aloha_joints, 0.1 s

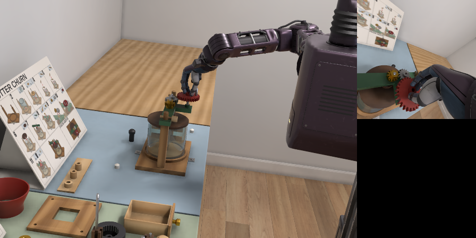R joints 66 86 -76 119 45 -73 81, 438 -404 233, 3 -2 -100, 78 -62 3, 12, tips 13 27 104, 21 52 106, 5 51 105, -8 36 47, -18 35 43. Torso joints 810. Base. Camera 157 967 710, 20 -90 -38, -96 -26 10
[1.159, 1.499, -1.334, 2.084, 0.782, -1.269, 1.415, 0.15, 0.013, 0.027, 0.104, 0.021, 0.052, 0.106, 0.005, 0.051, 0.105, -0.008, 0.036, 0.047, -0.018, 0.035, 0.043, 0.810, 0.000, 0.000, 0.000]

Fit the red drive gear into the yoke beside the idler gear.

[1.150, 1.496, -1.340, 2.082, 0.771, -1.260, 1.425, 0.01, 0.016, 0.044, 0.098, 0.018, 0.040, 0.102, 0.005, 0.045, 0.103, -0.008, 0.037, 0.047, -0.018, 0.035, 0.043, 0.810, 0.000, 0.000, 0.000]
